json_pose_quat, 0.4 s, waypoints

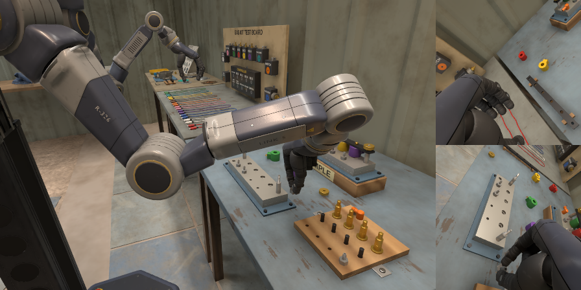R 502 -280 104, 0 -1 -100, 21 98 -1, 0, tips 15 34 124, 16 56 125, 7 44 64, -10 41 57, -22 41 52. L 439 346 251, 0 0 -100, -98 18 0, 39, tips 15 -20 124, 21 -75 125, 4 -74 125, -12 -75 122, -27 -77 109. Base. Camera 204 -688 425, 28 87 -41, 94 -33 -5
{"right": {"position": [0.502, -0.280, 0.104], "rotation": [0.003, 0.106, 0.994, -0.005], "gripper": 0.000, "thumb": [0.015, 0.034, 0.124], "index": [0.016, 0.056, 0.125], "middle": [0.007, 0.044, 0.064], "ring": [-0.010, 0.041, 0.057], "little": [-0.022, 0.041, 0.052]}, "left": {"position": [0.439, 0.346, 0.251], "rotation": [0.001, -0.641, 0.768, 0.001], "gripper": 0.039, "thumb": [0.015, -0.020, 0.124], "index": [0.021, -0.075, 0.125], "middle": [0.004, -0.074, 0.125], "ring": [-0.012, -0.075, 0.122], "little": [-0.027, -0.077, 0.109]}, "base": [0.000, 0.000, 0.000]}

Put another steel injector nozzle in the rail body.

{"right": {"position": [0.488, -0.185, 0.104], "rotation": [0.004, -0.252, 0.968, -0.001], "thumb": [0.018, 0.050, 0.119], "index": [0.019, 0.040, 0.120], "middle": [0.007, 0.045, 0.063], "ring": [-0.010, 0.043, 0.056], "little": [-0.021, 0.041, 0.052]}, "left": {"position": [0.438, 0.347, 0.251], "rotation": [-0.002, -0.645, 0.764, 0.000], "little": [-0.027, -0.078, 0.109]}}
